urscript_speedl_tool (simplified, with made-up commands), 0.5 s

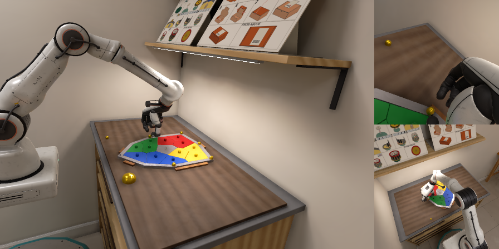R -150 441 1057, -2 100 3, -62 -3 78, 23, tips 24 34 155, 24 95 156, 8 62 105, -14 57 94, -30 56 85. Base. Camera 482, 3 33 94, 100 -9 0

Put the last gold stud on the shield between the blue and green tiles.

speedl(in_tool([0.111, 0.067, -0.016, 0.00, 0.00, 0.00]), a=5)
rq_move(221)
set_thumb([0.000, 0.020, -0.003])
set_index([0.000, -0.003, 0.000])
set_middle([0.000, 0.000, 0.000])
set_ring([0.000, 0.000, 0.000])
set_little([0.000, 0.000, 0.000])
set_base([0.000, 0.000, 0.000])
